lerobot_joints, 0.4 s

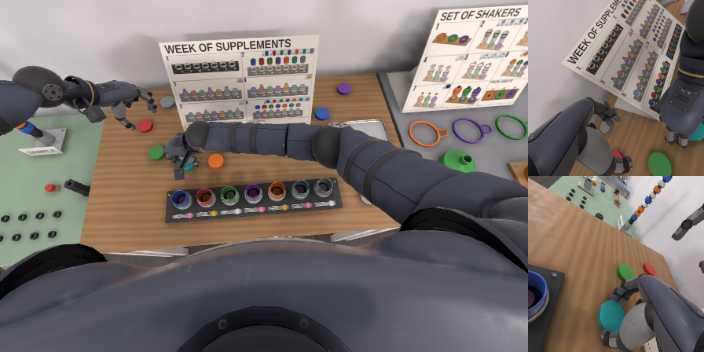R joints 48 -6 -87 68 39 -45 15, 435 219 15, 0 0 -100, 42 91 0, 45, tips 15 14 124, 24 73 126, 6 73 125, -10 40 65, -21 39 59. L joints 64 70 -83 102 84 -38 -10, 520 301 152, 0 0 -100, -77 64 0, 58, tips 15 -10 124, 24 -83 126, 6 -83 125, -10 -40 66, -21 -39 60. Torso joints 809. Base. Head -6 69. Camera 106 -5 674, 36 -4 -93, -10 -100 0
{"right_j1.pos": 48.0, "right_j2.pos": -5.6, "right_j3.pos": -87.0, "right_j4.pos": 67.8, "right_j5.pos": 39.1, "right_j6.pos": -44.9, "right_j7.pos": 15.1, "right_grip.pos": 47, "right_thumb_x.pos": 15.0, "right_thumb_y.pos": 13.6, "right_thumb_z.pos": 124.2, "right_index_x.pos": 24.0, "right_index_y.pos": 73.5, "right_index_z.pos": 125.5, "right_middle_x.pos": 6.1, "right_middle_y.pos": 73.3, "right_middle_z.pos": 125.1, "right_ring_x.pos": -9.8, "right_ring_y.pos": 40.1, "right_ring_z.pos": 65.4, "right_little_x.pos": -21.3, "right_little_y.pos": 39.1, "right_little_z.pos": 59.0, "left_j1.pos": 64.2, "left_j2.pos": 69.7, "left_j3.pos": -83.4, "left_j4.pos": 102.1, "left_j5.pos": 83.9, "left_j6.pos": -38.1, "left_j7.pos": -10.3, "left_grip.pos": 60, "left_thumb_x.pos": 14.8, "left_thumb_y.pos": -10.1, "left_thumb_z.pos": 124.5, "left_index_x.pos": 23.8, "left_index_y.pos": -83.3, "left_index_z.pos": 125.6, "left_middle_x.pos": 6.1, "left_middle_y.pos": -83.0, "left_middle_z.pos": 125.4, "left_ring_x.pos": -10.2, "left_ring_y.pos": -40.2, "left_ring_z.pos": 65.9, "left_little_x.pos": -21.5, "left_little_y.pos": -39.5, "left_little_z.pos": 59.7, "t1.pos": 809.0, "forward.pos": 0.0, "left.pos": 0.0, "turn_left.pos": 0.0, "pan.pos": -5.6, "tilt.pos": 68.8}

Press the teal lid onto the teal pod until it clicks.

{"right_j1.pos": 49.6, "right_j2.pos": 1.3, "right_j3.pos": -84.9, "right_j4.pos": 82.6, "right_j5.pos": 37.2, "right_j6.pos": -53.0, "right_j7.pos": 20.4, "right_grip.pos": 29, "right_thumb_x.pos": 18.2, "right_thumb_y.pos": 51.7, "right_thumb_z.pos": 114.2, "right_index_x.pos": 21.9, "right_index_y.pos": 53.5, "right_index_z.pos": 120.5, "right_middle_x.pos": 5.7, "right_middle_y.pos": 54.1, "right_middle_z.pos": 119.1, "right_ring_x.pos": -9.7, "right_ring_y.pos": 40.1, "right_ring_z.pos": 60.2, "right_little_x.pos": -20.3, "right_little_y.pos": 40.2, "right_little_z.pos": 55.2, "left_j1.pos": 64.3, "left_j2.pos": 69.7, "left_j3.pos": -83.4, "left_j4.pos": 102.2, "left_j5.pos": 83.7, "left_j6.pos": -38.2, "left_j7.pos": -10.1, "left_grip.pos": 60, "left_thumb_x.pos": 15.0, "left_thumb_y.pos": -9.7, "left_thumb_z.pos": 124.4, "left_index_x.pos": 23.8, "left_index_y.pos": -83.5, "left_index_z.pos": 125.6, "left_middle_x.pos": 6.0, "left_middle_y.pos": -83.2, "left_middle_z.pos": 125.4, "left_ring_x.pos": -10.3, "left_ring_y.pos": -40.1, "left_ring_z.pos": 65.8, "left_little_x.pos": -20.9, "left_little_y.pos": -39.5, "left_little_z.pos": 59.0, "t1.pos": 809.0, "forward.pos": 0.0, "left.pos": -0.1, "turn_left.pos": 0.0, "pan.pos": -5.6, "tilt.pos": 68.7}
